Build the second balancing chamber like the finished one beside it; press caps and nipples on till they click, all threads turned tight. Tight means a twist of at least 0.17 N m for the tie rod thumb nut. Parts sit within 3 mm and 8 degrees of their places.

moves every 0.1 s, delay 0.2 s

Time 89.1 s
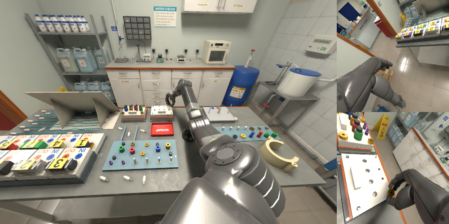C538 R506627431500600500438500578019t514529624i523563625m506563624r490540565l479539559e538601342 L363540175500600500574500433096t515512623i521394624m504394625r487393622l472396602e415549121 E452538

R497500501500559500500i500495499m500497500
R498500502500559500500t504512497r500500497l500500498
R498499502500559499500m500497499r500501497l500500498
R498499502500553499500l500500498
R498499502501545499500r500501498l500501498
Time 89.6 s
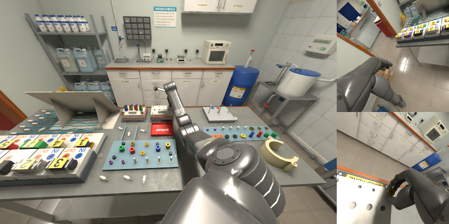C538 R507627431499600499535501594015t512531623i524561625m506561624r490540560l479540555e525605339 L363540175500600500574500433096t515512623i521394624m504394625r487393622l472396602e414549121 E452538

R498499502500538499500t505510497i499497499
R499499502500514499500t502504499i500499499m500499499l501500500
R499499502501485499500t500499500i500501500m500500501r500500501l500499501
R499500502501468500500t500498500m500501500
R500500501500458500500t500498500i500501500m500501500
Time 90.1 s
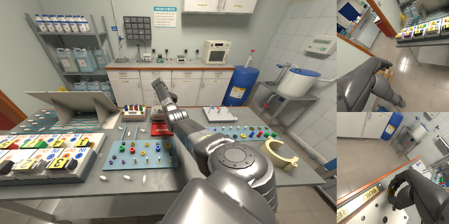C538 R507627431499600499586501551015t512532623i524562625m506562624r490541558l479540552e511590345 L363540175500600500574500433096t515512623i521394624m504394625r487393622l472396602e415549121 E452538

R500500501500449500500i500502500m500501499
R500499500500443500500
R501499500500442500500i500501500
R501499500500442500500
R501500501500443501500t503499501i500501501m500502502r500499504l501500504
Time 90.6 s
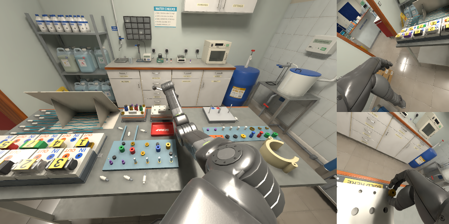C538 R506627431500600499525501597020t512529624i524564625m506564624r490541559l478539553e525606338 L363540175500600500574500433096t515512623i521394624m504394625r487393622l472396602e415549121 E452538

R501500501500442501500i500497501m500498502r500500508l501500506
R501500501500444501500
R501500501500474501500t501505499i500499499m500500499r500500503l500500503
R500500500500518501500t501513497i499496498m500497498r500500499l500500499
R499501499500547500500t501518496i499494498m500494498r500500497l500500497
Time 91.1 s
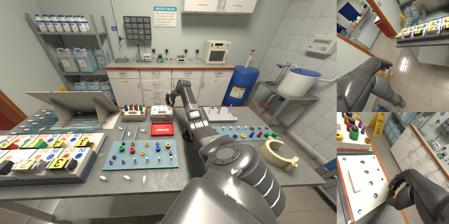C538 R506627431501600500429500570021t515526625i524563626m506563626r490540565l479539558e538598344 L363540175500600500574500433096t515512623i521394624m504394625r487393622l472396602e414549121 E452538

R498500499500556500500t502517496m500494498
R498500500500558500500i499494498r500500497l501501497
R498500501500559500500t504513496r500500497
R498500502500559500500t505513496i499493498l501501498
R498500502500559500500r500500497l500500498
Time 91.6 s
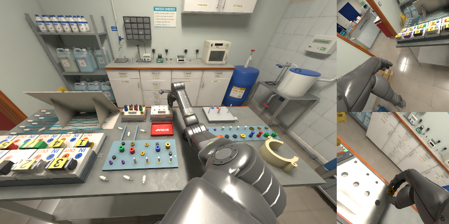C538 R506627431500600500489500599014t512532624i524561625m506561624r491540563l479539556e533606339 L363540175500600500574500433096t515512623i521394624m504394625r487393622l472396602e414549121 E452538

R498499502500553499500l500500498
R498499502500546499500r499500497l500500498
R498499502500541499500
R498499502500522499500t503507498i499497499m500498499r500500499
R498499502500493499500t501500500i500499500m500499500r501500501l500500501
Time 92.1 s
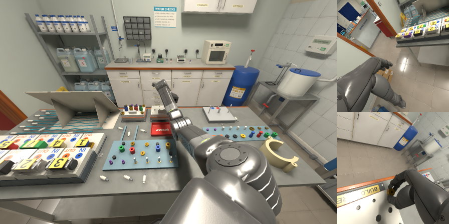C538 R507627431499600500575501566014t512531624i524561625m506561624r490540559l479540553e515597342 L363540175500600500574500433096t515512623i521394624m504394625r487393622l472396602e415549121 E452538

R499499502500472500500t500499500i500501500m500501500
R499500501500461500500t501498500i500501500m500501500
R500500501500451500500t501498500i500502500m500502500
R500500500500444500500t500498500i500502500
R500499500500442500500t500498500i500502500m500501499
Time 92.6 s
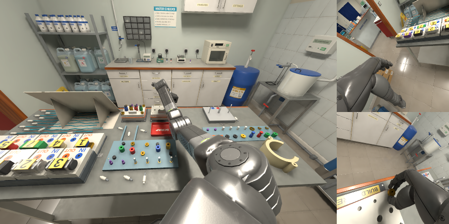C538 R506627431500600500565500576018t512530624i524562625m506563625r491540559l479540553e517600341 L363540175500600500574500433096t515512623i521394624m504394625r487393622l472396602e415549121 E452538

R501499500500443500500
R501499501500442501500
R501500501500442501500t503505500i500497500m500498501r499500507l500499506
R501500501500444501500
R501500501500462501500t502500500l500499505
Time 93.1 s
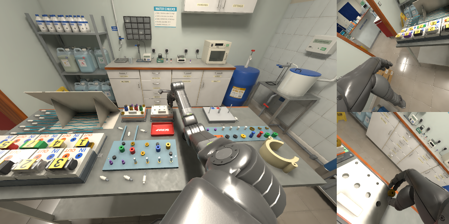C538 R506627431501600500468501595022t512527624i524564625m506564624r491540559l479540553e535605339 L363540175500600500574500433096t515512623i521394624m504394625r487393622l472396602e415549121 E452538

R500500501500502501500t500504499i500500499m500501500
R499501501499537500500t500509498i500498499m500500499r500500499l500500499
R499501500499554500500t500514497i499496499m500497499r500500497l501500497
R499500500500558500500t502515496m500496498
R499500500500559500500i499496499r500500497l501501497
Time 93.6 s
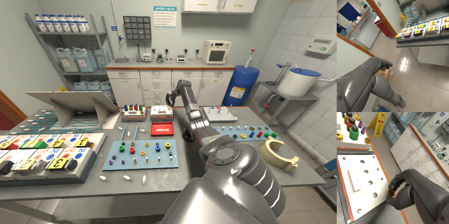C538 R506627431500600500443500582019t515528624i524561624m506563624r490540566l478539559e538602341 L363540175500600500574500433096t515512623i521394624m504394625r487393622l472396602e414549121 E452538

R498500501500559500500t503514496i499493498m500496498r500500497
R498500502500559499500m500495499l501501498
R499500502500557499500t504513497r500500497l500500498
R499499501500550499500t506513497l500500498
R499499501500542499500
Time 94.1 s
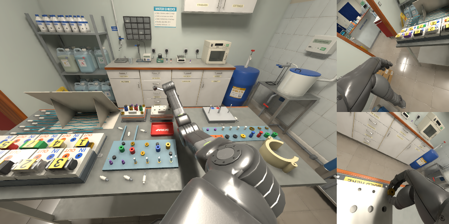C538 R506627431499600500541501591014t512531624i523560625m506562624r490540561l479540555e524604339 L363540175500600500574500433096t515512623i521394624m504394625r487393622l472396602e415549121 E452538

R499500501500535499500r500501498l500501498
R499499501500522499500
hold
Rt507513496m500495498r499501499l500501499
hold
